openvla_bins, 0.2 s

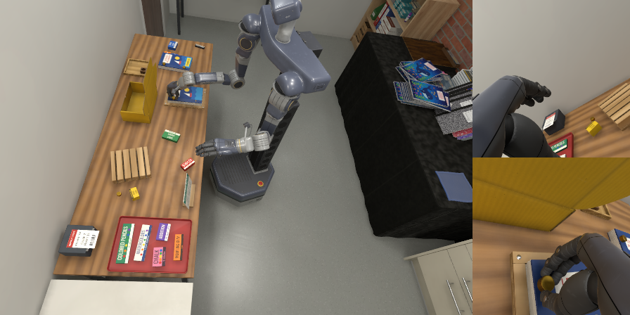R -395 -383 1667, -13 52 84, -82 -53 20, 12, tips 11 33 124, 24 61 125, 5 59 125, -10 42 56, -22 42 51. L -121 -21 1167, -68 43 59, 72 29 63, 96, tips 15 12 123, 21 -106 124, 4 -106 125, -13 -107 122, -28 -104 102. Base. Camera 1322, 14 -51 -85

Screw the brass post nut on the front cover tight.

127 128 128 118 169 197 1 129 128 128 128 128 128 128 128 128 128 128 128 128 128 128 128 128 128 128 128 128 255 128 128 128 128 128 128 128 128 128 128 128 128 128 128 128 128 128 128
